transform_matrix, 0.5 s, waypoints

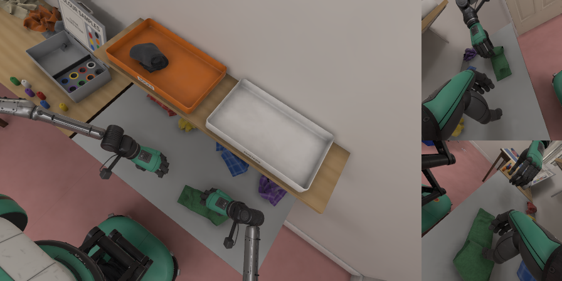R 473 -197 75, 1 6 -100, -7 100 6, 43, tips 15 18 124, 21 76 125, 4 76 125, -12 77 122, -28 79 109. L 434 56 142, -1 0 -100, -34 94 0, 49, tips 15 -15 124, 21 -79 126, 4 -79 126, -13 -80 122, -27 -82 109. Base. Camera 322 -179 978, 38 15 -91, 58 -81 11
right matrix: -0.998 -0.066 0.008 0.473 -0.065 0.996 0.063 -0.197 -0.012 0.063 -0.998 0.075; gripper: 0.043; thumb: 0.015 0.018 0.124; index: 0.021 0.076 0.125; middle: 0.004 0.076 0.125; ring: -0.012 0.077 0.122; little: -0.028 0.079 0.109
left matrix: -0.940 -0.341 -0.009 0.434 -0.341 0.940 -0.001 0.056 0.008 0.002 -1.000 0.142; gripper: 0.049; thumb: 0.015 -0.015 0.124; index: 0.021 -0.079 0.126; middle: 0.004 -0.079 0.126; ring: -0.013 -0.080 0.122; little: -0.027 -0.082 0.109
base: 0.000 0.000 0.000

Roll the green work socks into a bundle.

right matrix: -0.998 0.062 0.027 0.471 0.067 0.962 0.266 -0.234 -0.009 0.267 -0.964 0.098; ring: -0.012 0.076 0.122; little: -0.028 0.078 0.109
left matrix: -0.940 -0.341 -0.008 0.434 -0.341 0.940 0.000 0.056 0.008 0.003 -1.000 0.142; gripper: 0.050; thumb: 0.015 -0.014 0.124
